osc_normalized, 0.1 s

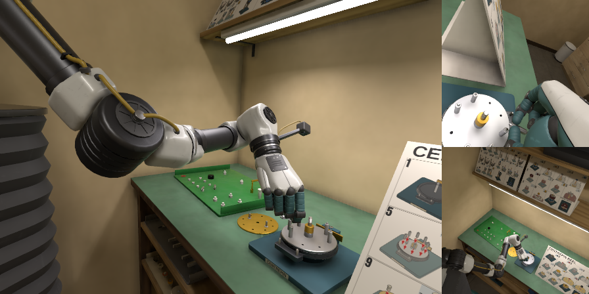R 314 -604 88, 7 -14 -99, -82 -58 3, 0, tips 18 36 106, 19 53 108, 6 45 63, -10 43 56, -22 42 51. Base. Camera -167 -672 323, 89 42 -19, 44 -90 4

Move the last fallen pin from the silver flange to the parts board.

[0.024, 0.032, 0.006, 0.000, 0.001, 0.115, 1.00, 0.000, 0.000, 0.000, 0.000, 0.000, 0.000, 0.000, 0.000, 0.000, 0.000, 0.000, 0.000, 0.000, 0.000, 0.000, 0.000, 0.000, 0.000]
